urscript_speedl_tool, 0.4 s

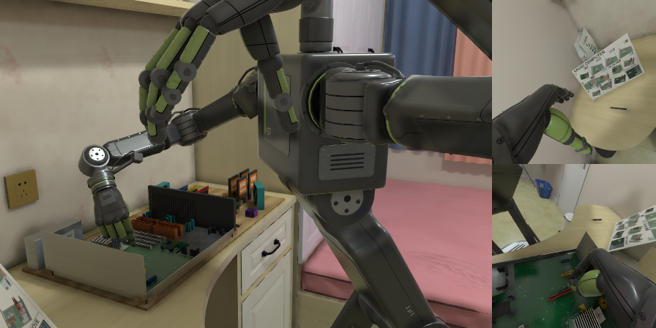R -283 438 967, 27 96 10, 33 0 -94, 0, tips 15 42 124, 17 52 126, 6 43 73, -10 41 65, -21 39 59. L -19 57 372, -1 100 2, 97 0 24, 96, tips 15 12 123, 21 -106 124, 4 -106 125, -13 -107 122, -28 -104 102. Base. Camera 531, 0 25 97, 100 1 0

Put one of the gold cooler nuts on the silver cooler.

speedl(in_tool([-0.045, 0.003, -0.050, -0.31, -0.08, 1.17]), a=5) # right
rq_move(200) # right
set_thumb([-0.001, -0.058, 0.005]) # right
set_index([-0.007, 0.063, 0.004]) # right
set_middle([0.000, 0.000, 0.003]) # right
set_ring([0.000, 0.000, 0.000]) # right
set_little([0.000, 0.000, 0.003]) # right
speedl(in_tool([0.001, -0.001, 0.000, 0.00, 0.00, 0.00]), a=5) # left
rq_move(0) # left
set_thumb([0.000, 0.000, 0.000]) # left
set_index([0.000, 0.000, 0.000]) # left
set_middle([0.000, 0.000, 0.000]) # left
set_ring([0.000, 0.000, 0.000]) # left
set_little([0.000, 0.000, 0.000]) # left
set_base([0.000, 0.000, 0.000])
